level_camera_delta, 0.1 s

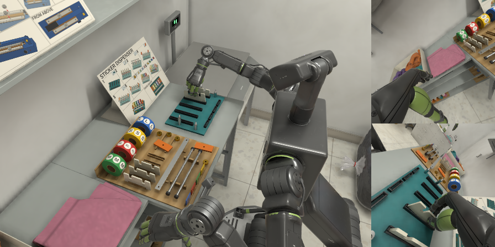R 48 946 1258, -20 98 5, -39 -4 -92, 1, tips 15 39 125, 24 55 126, 6 56 126, -10 41 59, -21 40 54. L -48 772 379, 1 100 0, 95 -1 -31, 96, tips 15 12 123, 21 -106 124, 4 -106 125, -13 -107 122, -28 -104 102. Base. Camera 1792, 0 68 73, 100 0 0

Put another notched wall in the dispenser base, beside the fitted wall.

R504506499503500507499t500507498i499497499m500496498r500500500l500500500 L500500500 B500500500
